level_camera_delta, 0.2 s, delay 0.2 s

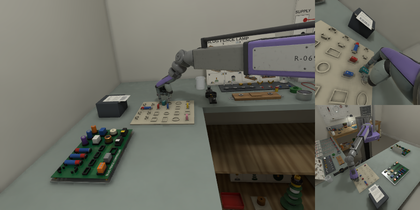R -2 344 901, 0 100 0, -92 0 40, 6, tips 15 31 122, 15 66 123, 6 36 87, -8 31 78, -18 32 70. Base. Camera 376, -4 38 93, 99 10 0

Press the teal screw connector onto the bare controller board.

R499504501500500500494t500506500i501493499m500500500r500500500l500500500 B500500500
